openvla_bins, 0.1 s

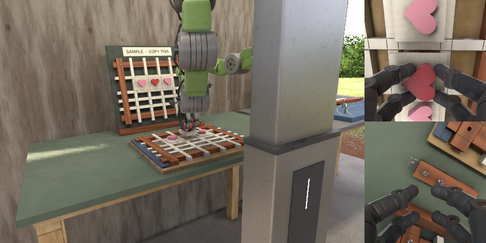R 90 -90 1385, 2 97 23, -50 21 -84, 14, tips 19 -15 147, 18 15 147, -18 15 147, -18 -15 147. L 25 26 1109, 3 97 24, -48 -19 85, 19, tips 19 16 146, 18 -19 146, -18 -18 146, -18 17 146. Base. Camera 1210, -3 -97 -24

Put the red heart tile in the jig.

128 128 128 128 128 128 28 128 128 128 128 128 128 128 128 128 128 128 128 128 131 129 128 129 128 8 128 128 128 128 128 128 128 128 128 128 128 128 128 128 128
